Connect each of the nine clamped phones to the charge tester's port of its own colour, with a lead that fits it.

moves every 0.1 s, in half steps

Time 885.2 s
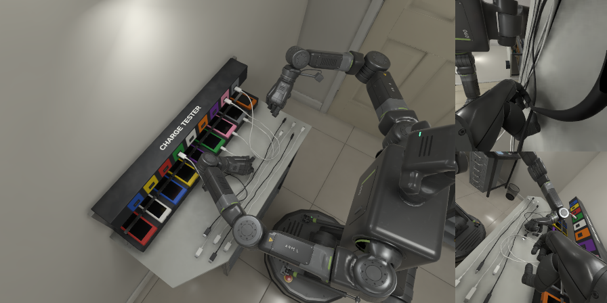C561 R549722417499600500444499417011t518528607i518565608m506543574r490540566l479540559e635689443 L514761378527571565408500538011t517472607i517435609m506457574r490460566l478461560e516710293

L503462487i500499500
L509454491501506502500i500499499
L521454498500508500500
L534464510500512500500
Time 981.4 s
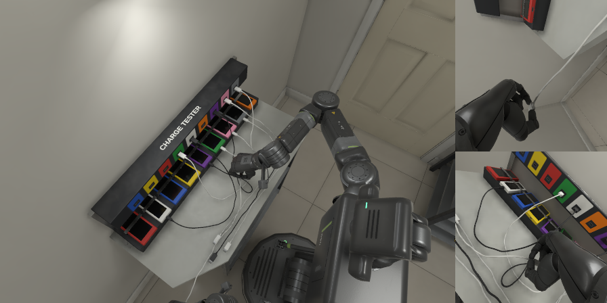C561 R508739351499600495403500523000t517538606i519553609m506545562r490543556l478542551e586702407 L455735231462570440585500447005t518467606i518440608m507455562r490457556l478458551e495694169

R452492415490470502500 L469476526500542500500t500494498i501506497
R452492415489468504500 L468476524502542499500t500493497i502507496
R452492415489468504500e425514474 L468478524502542499500t500492496i502508495
R453492417489470504500 L470476523502544499500t500491496i502509495
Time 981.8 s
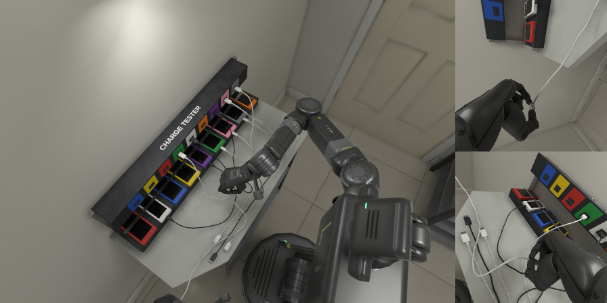C561 R499738334500599488400500503000t517538606i519553609m506545562r490543556l478542551e572707403 L448731236448571452567499426004t517467606i519440608m507455562r490457556l478458551e499691164

R452492415491470503500 L471476525500544500500t500490495i501510494
R452492415489470504500 L468476524501544502500t501490495
R452492415489468504500 L469476526501542502500t501489495i502511494
R452492415489468504500 L468476524502542499500
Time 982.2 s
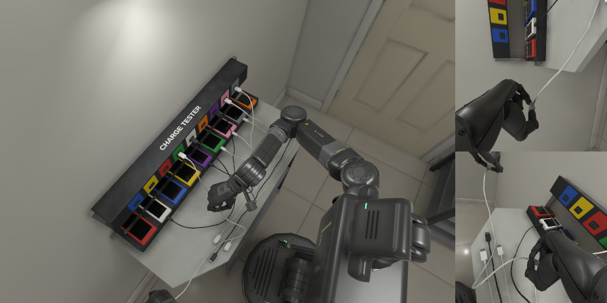C561 R491737320501598482401498485000t517538606i519553609m506545562r490543556l478542551e558710396 L442728241437570466547500412004t517467606i518440608m507455562r490457556l478458551e503689160

R454492414491468503500 L469474526502542499500
R453492417491470503500 L468476524500544500500
R453492417489470504500 L468476524500544500500e500484500
R453492417489470504500 L468478524500544500500
